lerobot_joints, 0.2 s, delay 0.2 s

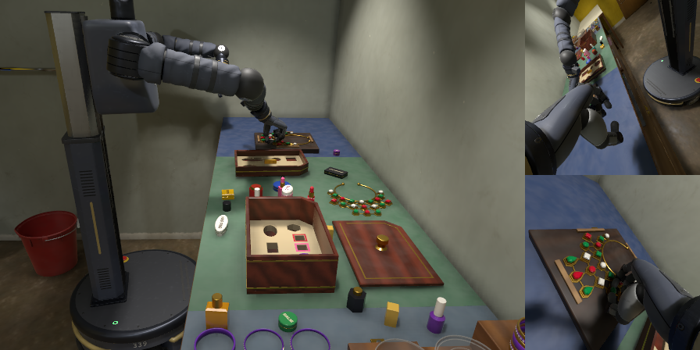R joints 78 5 -107 79 39 -55 79, 582 90 805, 5 1 -100, 95 31 5, 4, tips 16 33 106, 18 59 108, 7 45 63, -10 43 56, -22 42 51. L joints 78 83 -86 95 128 -80 -90, 406 393 938, -1 -5 -100, 10 99 -5, 16, tips 17 -25 106, 17 -69 107, 6 -43 74, -10 -40 66, -22 -39 60. Torso joints 678. Base. Camera 144 -1320 1290, 24 89 -39, 97 -26 2
{"right_j1.pos": 78.0, "right_j2.pos": 5.5, "right_j3.pos": -107.3, "right_j4.pos": 78.8, "right_j5.pos": 39.1, "right_j6.pos": -54.6, "right_j7.pos": 78.8, "right_grip.pos": 4, "right_thumb_x.pos": 16.5, "right_thumb_y.pos": 32.6, "right_thumb_z.pos": 106.4, "right_index_x.pos": 18.2, "right_index_y.pos": 59.0, "right_index_z.pos": 108.5, "right_middle_x.pos": 6.8, "right_middle_y.pos": 44.8, "right_middle_z.pos": 62.7, "right_ring_x.pos": -10.1, "right_ring_y.pos": 43.3, "right_ring_z.pos": 55.7, "right_little_x.pos": -22.1, "right_little_y.pos": 42.0, "right_little_z.pos": 51.1, "left_j1.pos": 78.4, "left_j2.pos": 83.2, "left_j3.pos": -86.0, "left_j4.pos": 95.3, "left_j5.pos": 128.2, "left_j6.pos": -80.4, "left_j7.pos": -89.7, "left_grip.pos": 17, "left_thumb_x.pos": 17.3, "left_thumb_y.pos": -25.0, "left_thumb_z.pos": 106.1, "left_index_x.pos": 17.1, "left_index_y.pos": -68.6, "left_index_z.pos": 107.4, "left_middle_x.pos": 6.2, "left_middle_y.pos": -43.5, "left_middle_z.pos": 74.5, "left_ring_x.pos": -10.3, "left_ring_y.pos": -40.5, "left_ring_z.pos": 66.1, "left_little_x.pos": -21.6, "left_little_y.pos": -38.7, "left_little_z.pos": 59.6, "t1.pos": 677.8, "forward.pos": 0.0, "left.pos": 0.0, "turn_left.pos": 0.0}

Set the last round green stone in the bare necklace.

{"right_j1.pos": 78.9, "right_j2.pos": 6.3, "right_j3.pos": -106.7, "right_j4.pos": 80.1, "right_j5.pos": 39.9, "right_j6.pos": -55.4, "right_j7.pos": 78.3, "right_grip.pos": 11, "right_thumb_x.pos": 16.5, "right_thumb_y.pos": 28.6, "right_thumb_z.pos": 106.9, "right_index_x.pos": 17.3, "right_index_y.pos": 65.4, "right_index_z.pos": 108.4, "right_middle_x.pos": 6.8, "right_middle_y.pos": 43.9, "right_middle_z.pos": 66.7, "right_ring_x.pos": -10.1, "right_ring_y.pos": 41.8, "right_ring_z.pos": 58.7, "right_little_x.pos": -21.6, "right_little_y.pos": 40.5, "right_little_z.pos": 53.1, "left_j1.pos": 78.4, "left_j2.pos": 83.1, "left_j3.pos": -86.0, "left_j4.pos": 95.3, "left_j5.pos": 128.2, "left_j6.pos": -80.4, "left_j7.pos": -89.7, "left_grip.pos": 17, "left_thumb_x.pos": 17.3, "left_thumb_y.pos": -24.8, "left_thumb_z.pos": 106.2, "left_index_x.pos": 17.0, "left_index_y.pos": -68.4, "left_index_z.pos": 107.4, "left_middle_x.pos": 6.1, "left_middle_y.pos": -43.5, "left_middle_z.pos": 74.1, "left_ring_x.pos": -10.3, "left_ring_y.pos": -40.5, "left_ring_z.pos": 66.1, "left_little_x.pos": -21.3, "left_little_y.pos": -38.7, "left_little_z.pos": 59.7, "t1.pos": 677.8, "forward.pos": 0.0, "left.pos": 0.0, "turn_left.pos": 0.0}
